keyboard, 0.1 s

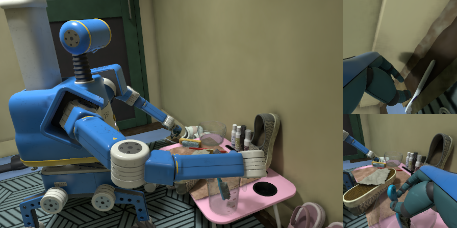R 126 521 776, -52 76 38, 49 -10 87, 4, tips 16 34 123, 16 61 124, 7 45 63. L -40 855 1758, -31 87 40, -79 0 -61, 12, tips 15 -28 124, 15 -66 125, 6 -44 74. Base. Camera 918, -3 36 93, 100 7 0

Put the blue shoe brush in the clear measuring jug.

R> f3 w1 x4
